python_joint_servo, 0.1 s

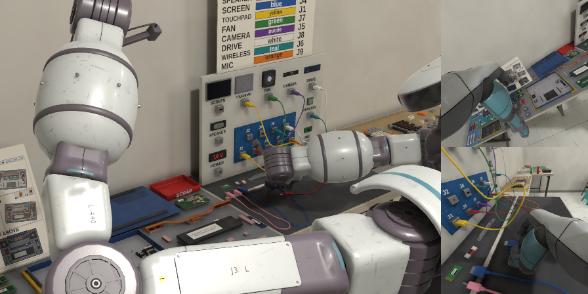R joints 103 41 -87 92 28 -98 157, 882 -302 21, 58 -4 -82, -6 -100 1, 4, tips 24 40 133, 27 73 135, 9 55 78. L joints 129 77 -55 110 86 -98 30, 609 461 482, 0 0 -100, -100 0 0, 119, tips 21 14 152, 30 -130 154, 6 -130 154. Torso joints 379. Base. Camera -397 959 887, 72 -58 -38, -63 -78 1
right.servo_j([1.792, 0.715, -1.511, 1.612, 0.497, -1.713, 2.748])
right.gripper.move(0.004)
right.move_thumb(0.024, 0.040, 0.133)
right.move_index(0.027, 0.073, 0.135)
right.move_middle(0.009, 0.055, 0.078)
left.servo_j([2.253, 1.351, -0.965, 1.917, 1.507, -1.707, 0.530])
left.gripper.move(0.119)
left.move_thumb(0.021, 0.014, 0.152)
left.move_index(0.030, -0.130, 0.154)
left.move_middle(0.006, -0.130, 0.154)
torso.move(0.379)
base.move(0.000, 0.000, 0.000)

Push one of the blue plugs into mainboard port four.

right.servo_j([1.797, 0.781, -1.503, 1.734, 0.514, -1.771, 2.765])
right.gripper.move(0.000)
right.move_thumb(0.026, 0.052, 0.128)
right.move_index(0.029, 0.061, 0.129)
left.servo_j([2.254, 1.351, -0.965, 1.918, 1.507, -1.708, 0.530])
